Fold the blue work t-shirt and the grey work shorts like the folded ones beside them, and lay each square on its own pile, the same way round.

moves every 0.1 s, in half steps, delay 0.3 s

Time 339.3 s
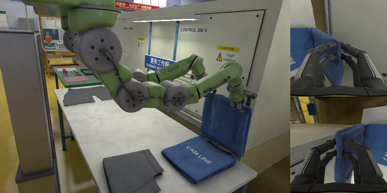C519 R629583464555576534435565460003t519493647i518512646m482510647r482491647e527554408 L602583508555576533565435540003t517508647i518489644m482491644r482510647e493557477

R457534474498500506500 L456532475496500505500
R456532475498500506500 L456534475496500505500
R456534475496500505500 L457534474498500506500
R457536474496500505500 L456538475498500506500
R457540474496500505500 L456538475496498505500
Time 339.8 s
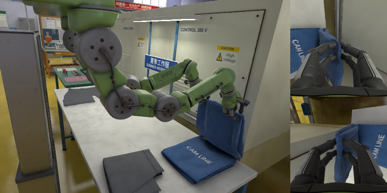C519 R618591457552580532432561458003t519493647i518512646m482510647r482491647e519563404 L591591502552580531568439542003t517508647i518489644m482491644r482510647e485566474

R457542474496500505500 L457542474496498505500
R456544475496500505500e466518481 L458544475496500505500e484516494
R457546474 L457548474496500505500e467528493
R457548474498500506500 L456548475497500503500e465530491
R457550474498498506500 L456550475498500506500e465528491
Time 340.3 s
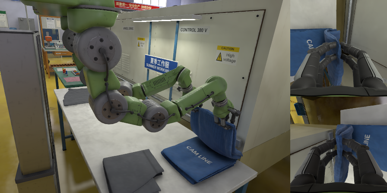C519 R607601450548583529430556457003t519493647i518512646m482510647r482491647e510571399 L580601495548582530570443544003t517508647i518489645m482491644r482510647e476574471

R460546476496498505500 L460546476496500505500e468520494
R459550478496500505500 L460548476496500505500
R459546478496500505500 L460548476496500505500
R460548476496500505500 L460548476496500505500
R460546476496500505500 L460546476496500505500
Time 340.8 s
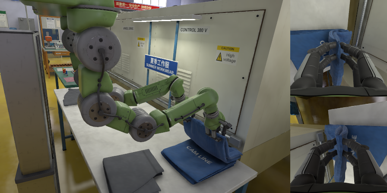C519 R596614444544585527427552455003t519493647i518512646m482510647r482491647e500577394 L569614488545585527573448545003t517508647i518489645m482491644r482510647e466581469

R460546476498500506500 L460546476498498506500
R460546476498500506500 L461546477498498506500
R461548477 L461548477496500505500
R463548479497498503500 L461548477496500505500
R464544480496498505500 L463544479496500505500
